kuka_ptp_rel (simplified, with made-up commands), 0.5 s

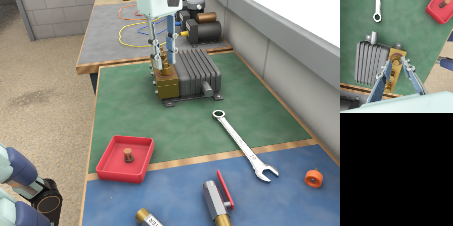R joints 23 35 17 102 -15 44 -97, 520 -86 975, 0 -1 -100, -99 -15 0, 34. Torso joints 430. Base. Camera 200 -681 1275, 39 71 -58, 86 -51 -6

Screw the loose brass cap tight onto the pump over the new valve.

PTP_REL {A1 9.92, A2 3.07, A3 13.54, A4 -0.42, A5 -11.28, A6 2.94, A7 -47.93}
